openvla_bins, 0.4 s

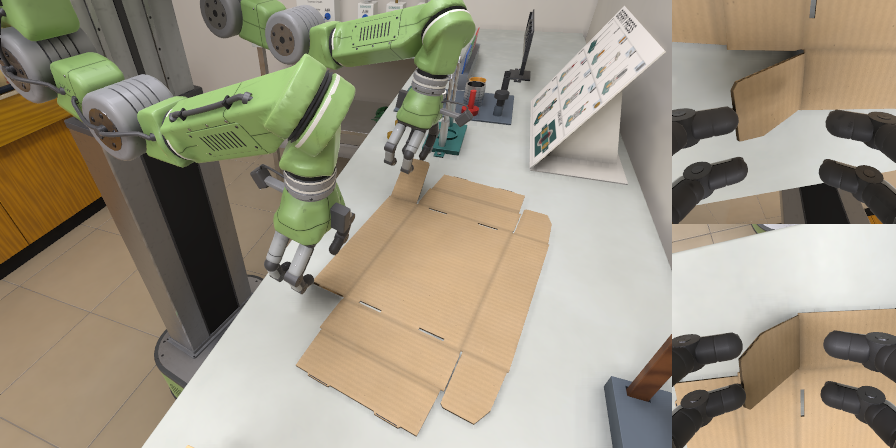R -36 56 568, -4 68 73, 54 -61 59, 47, tips 19 -32 131, 18 31 130, -18 32 130, -18 -34 130. L 141 -121 784, -14 78 61, -53 47 -71, 51, tips 18 32 130, 18 -35 130, -18 -31 131, -18 31 130. Base. Camera 1319, -3 -78 -62

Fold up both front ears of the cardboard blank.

150 111 160 128 128 128 96 128 128 128 128 128 128 128 128 128 128 129 128 105 156 106 128 128 128 78 128 128 128 128 129 128 128 128 128 128 128 128 128 128 128
